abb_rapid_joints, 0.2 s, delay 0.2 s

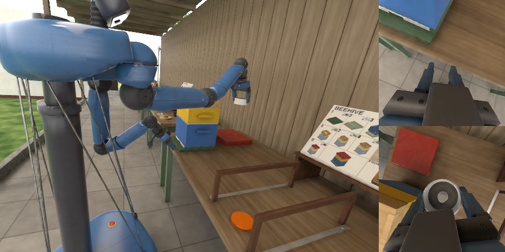R joints -3 80 50 3 -106 -5, 801 -167 1094, 41 7 -91, 16 -99 0, 78. L joints -41 -7 136 -21 -95 26, 420 24 780, 64 -8 -77, -13 -99 0, 36. Torso joints 479. Base. Camera -186 -786 1227, 65 71 -29, 75 -65 9
T_ROB_R: MoveAbsJ [-3.0,80.5,50.0,2.9,-105.7,-4.9], vmax, fine, tool0;
T_ROB_R: g_MoveTo 78.4;
T_ROB_L: MoveAbsJ [-41.3,-6.7,136.2,-21.1,-94.6,25.7], vmax, fine, tool0;
T_ROB_L: g_MoveTo 35.8;
Set_torso [478.9];
Set_base [0.0,0.0,0.0];

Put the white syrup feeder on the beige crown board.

T_ROB_R: MoveAbsJ [-13.0,82.8,48.9,0.5,-106.9,-0.9], vmax, fine, tool0;
T_ROB_R: g_MoveTo 68.6;
Set_base [0.0,-0.1,0.0];
